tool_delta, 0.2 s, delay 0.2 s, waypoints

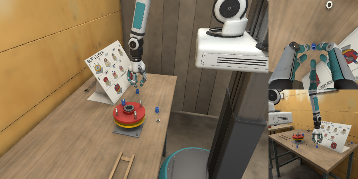R -1 513 942, 0 100 0, -78 0 63, 42, tips 0 -29 147, 28 -9 147, 17 24 147, -17 24 147, -27 -9 147. Base. Camera 591, -2 51 86, 100 4 0

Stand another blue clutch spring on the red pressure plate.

R501501500500500491499t500500500i500500500m500499500r500499500l500500500
